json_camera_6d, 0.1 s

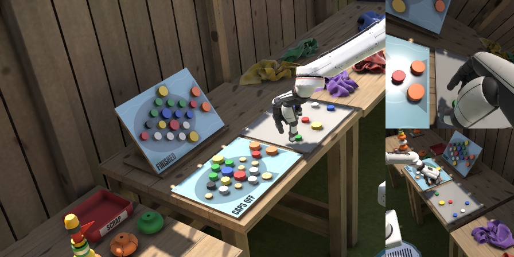R 336 16 1713, 15 87 48, -36 -40 84, 28, tips 21 32 177, 22 101 178, 9 61 105, -14 57 94, -30 55 85. Base. Camera 1764, -16 -87 -47
{"arm": {"position": [0.336, 0.016, 1.713], "rotation": [-0.920, 0.299, -0.254, -0.362, -0.401, 0.841], "gripper": 0.028, "thumb": [0.021, 0.032, 0.177], "index": [0.022, 0.101, 0.178], "middle": [0.009, 0.061, 0.105], "ring": [-0.014, 0.057, 0.094], "little": [-0.030, 0.055, 0.085]}, "base": [0.000, 0.000, 0.000]}

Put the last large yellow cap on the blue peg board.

{"arm": {"position": [0.376, -0.005, 1.742], "rotation": [-0.909, 0.317, -0.272, -0.387, -0.397, 0.832], "gripper": 0.028, "thumb": [0.021, 0.032, 0.177], "index": [0.022, 0.101, 0.178], "middle": [0.009, 0.062, 0.105], "ring": [-0.014, 0.056, 0.093], "little": [-0.029, 0.055, 0.084]}, "base": [0.000, 0.000, 0.000]}
